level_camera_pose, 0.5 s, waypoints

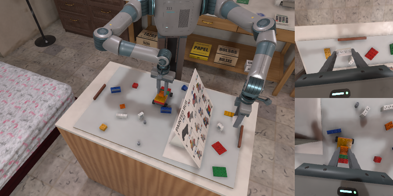R 68 922 856, 0 100 0, -91 0 41, 30. L 456 929 651, 0 100 0, -31 0 -95, 62. Base. Camera 1876, -2 75 66, 100 2 0
R517730464500600500409500541030 L614732413500600500469500405062 B500500500

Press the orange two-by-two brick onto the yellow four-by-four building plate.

R517733464499600500409500541000 L614732413500600500468500405052
